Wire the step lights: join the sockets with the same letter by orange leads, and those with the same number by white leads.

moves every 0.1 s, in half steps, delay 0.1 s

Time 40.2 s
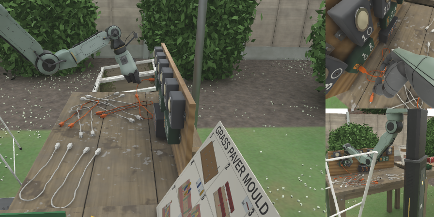C523 R472616629531578555530547417014t522533629i523580631m508553589r487548579e373588579

R458494493490466495500
R457496495489466494500
R459498499491466493500
R458504504493466492500
R461510511493468492500
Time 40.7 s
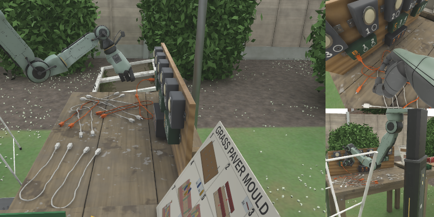C523 R459615629518581555558537427014t522533629i523580631m508553589r487548579e363596573

R469518519493468492500
R478524526492466490500
R490530530494466490500
R497532531494466491500
R503532529496466491500
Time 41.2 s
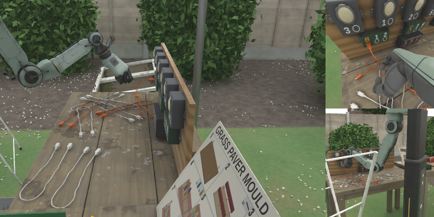C523 R454622635508584553579527445014t522533629i523580631m508553589r487548579e358599571

R509532529496468489500
R514532529497468488500
R515532528497466488500
R518534525499466487500
R521534522499468487500
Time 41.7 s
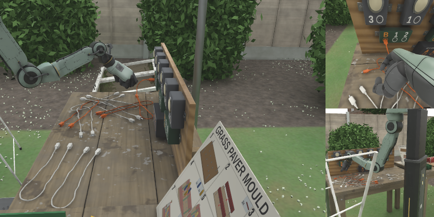C523 R457632643499586551596515477014t522533629i523580631m508553589r487548579e358599570

R521532522499468487500
R523532521501466487500
R525536520502468488500
R526538518503472490500
R529536514503482492500
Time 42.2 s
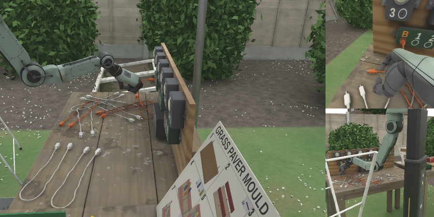C523 R463642649493587549600504508014t522533629i523580631m508553589r487548579e363596570

R527534509
R519522505
hold
R503500501
R500500500
hold
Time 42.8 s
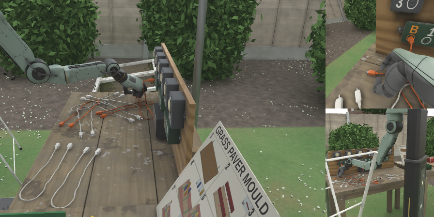C523 R467647651493586550599502510014t522533629i523580631m508553589r487548579e367594572

hold
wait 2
R509510518500494496500t500502500i500498500
R516520535503490490500t500503499i500496499m500500499
R516526535503490490500t500501500i500499500m500499500
R511528528503492492500t500503499i500497499
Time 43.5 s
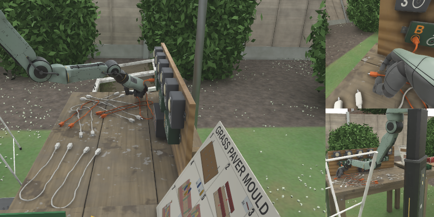C523 R469650655494586551599498515011t522535628i523578630m508553589r487548579e371591574

R507524517502496495500t500500501i500501500m500500501
R503518507
R501514502500500500500t500499500
R501510502
R500510500
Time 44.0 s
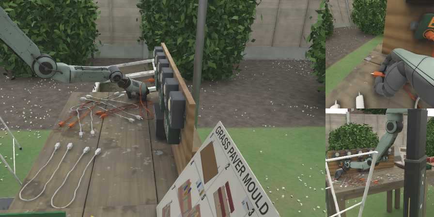C523 R471655659495586552598495518011t523535629i523578630m508553590r487548579e373589576

hold
Rt499499501
Rt498499501
R498508501499500498500t499501501i500499500
R498506501504500488500t499504501i500495500
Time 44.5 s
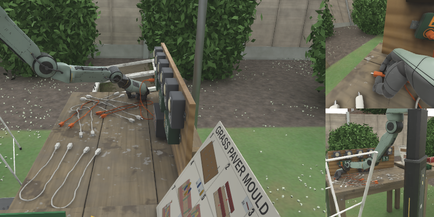C523 R471655659495586551598495518011t523535628i523578630m508553590r487548579e374589577

R499506498507500480500
R499506498505500485500i501495500
Ri500495500
Rt498501500i500495500
Rt498502500i500495500
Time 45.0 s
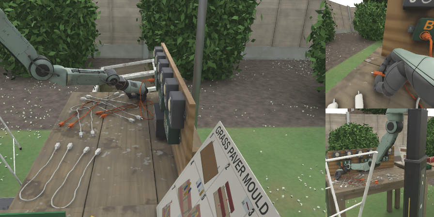C523 R471654659504584554597484518004t524539628i524572631m508553590r487548579e370592575

Rt499502499i501496498m500500499
Rt500513495i503487493m500500496r500500497
Rt501522489i504479487r500500496
R500508500t502525487i505478486m500500496
Rt502525486i504477485m500500496r500500497
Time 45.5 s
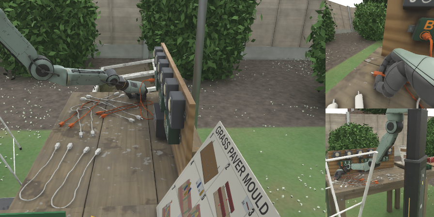C523 R471654659504584554597484517002t524539628i526568630m508553586r487548576e370592575

Rm500500496r500500497
R496506500m500500496r500500497
R488496496m500500496r500501497
R480482493m500500496r500501497
R470464488500504500500t502523487i505479486m500500496r500501497
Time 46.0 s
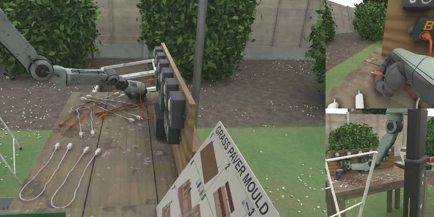C523 R470654658504584554597485518002t524540629i524568630m508553580r487549572e367594573

R458452482501512502500t501519489i504483489m500500497r500501497
R450450472503520501500t500515492i503486492m500500497r500501497
R447452465503524501500t500516491i503485491m500501498
R445454453503530503500t501520489i504482489r500501498
R442454439503534503500t502522488i502480487r500502499
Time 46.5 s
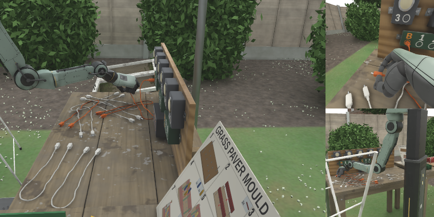C523 R459642652511583554599485504002t523540628i527568631m508553576r487550568e353601567

R441458427503536503500t503524486i503478485
R444464419503536503500t504525486i505477484
R453472413503536501500t504525485
R460480408503536501500
R465484406503536503500
